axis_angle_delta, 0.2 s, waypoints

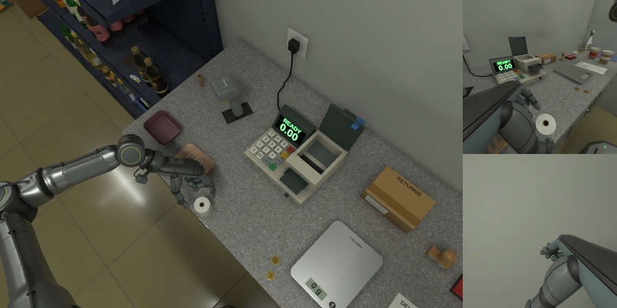R 693 37 718, 56 82 14, 83 -56 -4, 114, tips 18 -13 147, 25 124 148, 5 125 149, -15 125 145, -33 123 122. L 438 436 77, -23 -53 -82, -92 38 1, 43, tips 18 -14 148, 18 -97 149, 7 -52 89, -12 -48 79, -25 -46 71. Camera 396 116 960, 22 36 -91, 72 -68 -10

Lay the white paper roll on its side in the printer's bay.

right position: 0.0 0.0 0.0; rotation: 0.80 -0.60 -0.05 0.1
left position: -0.1 -0.4 -2.0; rotation: 0.52 -0.56 -0.65 0.8; gripper: 3.8; thumb: 0.0 -0.4 0.0; index: 0.0 0.4 0.0; middle: 0.0 0.0 -0.1; ring: 0.0 0.0 -0.1; little: 0.0 0.0 0.0
